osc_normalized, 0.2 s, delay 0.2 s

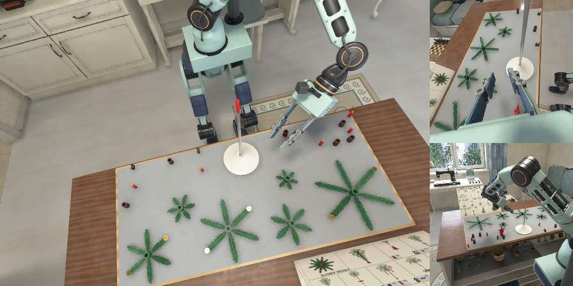R 561 109 199, 27 -65 -71, -92 -39 1, 37. Camera 842 -82 849, -44 -1 -90, 23 97 -13

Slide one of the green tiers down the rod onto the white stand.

[0.158, 0.236, -0.106, 0.025, 0.027, 0.184, 0.46]
